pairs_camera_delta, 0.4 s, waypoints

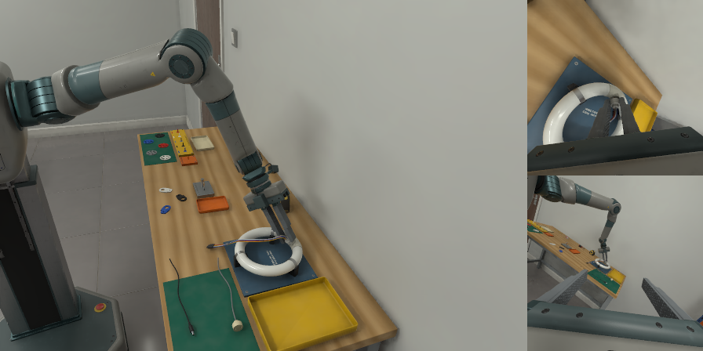R -626 202 502, 83 -16 54, 55 6 -83, 128. L 71 185 1087, 45 88 13, 76 -31 -57, 21. Camera 767, 3 -87 -50

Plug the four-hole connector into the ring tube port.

R: position x=+3 y=+0 z=+1 rotation rx=-0.1 ry=+0.0 rz=+0.0 | L: position x=+6 y=+3 z=+8 rotation rx=-0.2 ry=-0.8 rz=-0.8 grip=-21
